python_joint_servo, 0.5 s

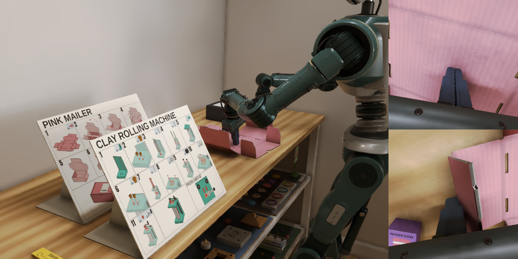R joints 36 38 -51 96 49 -93 50, 443 -218 38, 1 -2 -100, 13 99 -1, 0. L joints 46 10 -62 71 55 -80 40, 473 -6 16, -4 -26 -97, 13 96 -26, 0. Torso joints 467. Base. Camera -160 1498 570, 46 -84 -30, -87 -49 2
right.servo_j([0.626, 0.655, -0.888, 1.670, 0.856, -1.625, 0.869])
right.gripper.move(0.000)
left.servo_j([0.796, 0.175, -1.074, 1.232, 0.961, -1.396, 0.707])
left.gripper.move(0.000)
torso.move(0.467)
base.move(0.000, 0.000, 0.000)

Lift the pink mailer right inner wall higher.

right.servo_j([0.698, 0.572, -0.890, 1.698, 0.868, -1.734, 0.940])
left.servo_j([0.792, 0.172, -1.076, 1.216, 0.961, -1.386, 0.697])
left.gripper.move(0.005)
